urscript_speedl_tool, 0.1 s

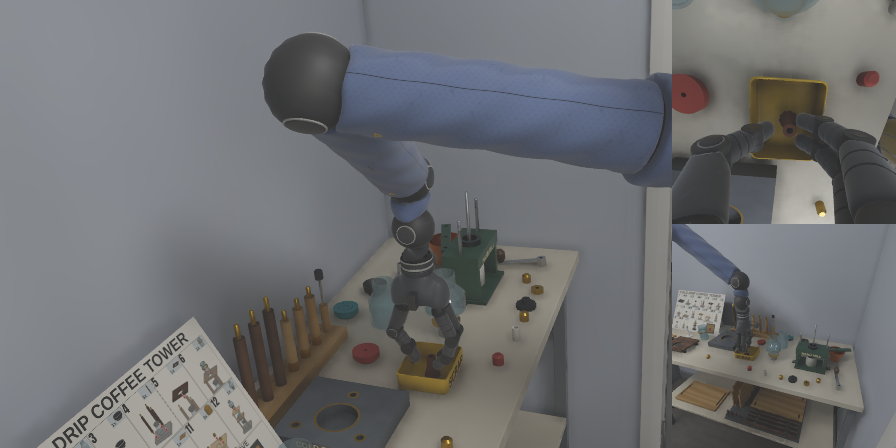R 72 788 1242, 1 100 0, 92 -1 -40, 26, tips 0 -25 177, 15 24 178, -15 25 178. Base. Camera 1620, -5 37 93, 99 13 0

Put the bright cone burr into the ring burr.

speedl(in_tool([0.002, -0.002, -0.046, 0.00, 0.00, 0.00]), a=5)
rq_move(211)
set_thumb([0.000, 0.000, 0.000])
set_index([0.000, 0.000, 0.000])
set_middle([0.000, 0.000, 0.000])
set_base([0.000, 0.000, 0.00])
